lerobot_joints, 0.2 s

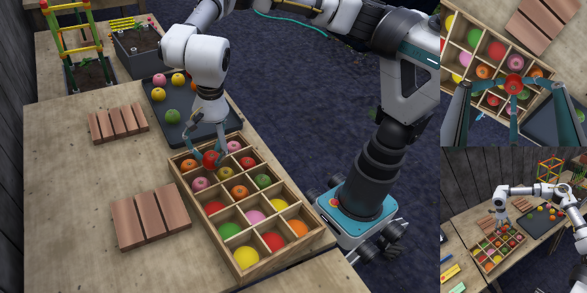R joints 116 35 -107 78 -74 87 -48, 633 -149 115, 0 0 -100, -3 -100 0, 41, tips 0 -28 199, 24 13 199, -22 13 199. Torso joints 240. Base. Camera 927 349 736, -38 -59 -71, -84 54 1
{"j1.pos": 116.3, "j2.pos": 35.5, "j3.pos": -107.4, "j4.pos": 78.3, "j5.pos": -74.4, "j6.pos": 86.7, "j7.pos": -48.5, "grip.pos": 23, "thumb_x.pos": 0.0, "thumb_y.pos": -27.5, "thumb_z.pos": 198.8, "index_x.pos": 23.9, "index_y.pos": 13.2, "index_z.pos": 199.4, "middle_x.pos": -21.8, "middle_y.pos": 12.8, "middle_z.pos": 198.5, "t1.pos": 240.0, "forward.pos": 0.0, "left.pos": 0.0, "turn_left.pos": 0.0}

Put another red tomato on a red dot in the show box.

{"j1.pos": 113.9, "j2.pos": 25.4, "j3.pos": -106.2, "j4.pos": 68.4, "j5.pos": -74.0, "j6.pos": 86.7, "j7.pos": -56.5, "grip.pos": 15, "thumb_x.pos": 0.0, "thumb_y.pos": -18.7, "thumb_z.pos": 196.7, "index_x.pos": 12.2, "index_y.pos": 5.0, "index_z.pos": 196.2, "middle_x.pos": -13.4, "middle_y.pos": 8.1, "middle_z.pos": 196.4, "t1.pos": 239.8, "forward.pos": 0.0, "left.pos": 0.0, "turn_left.pos": 0.0}
